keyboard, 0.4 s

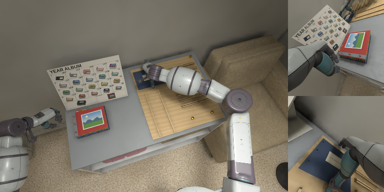R 32 1045 671, 11 99 6, -30 -2 95, 119, tips 21 -36 139, 30 151 139, 6 152 140. L -513 965 304, 1 100 1, -46 1 -89, 13, tips 21 -41 153, 30 -75 154, 6 -75 154. Base. Camera 1080, 0 90 44, 100 0 0

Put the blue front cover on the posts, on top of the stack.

R> d1 f15 w1 l1
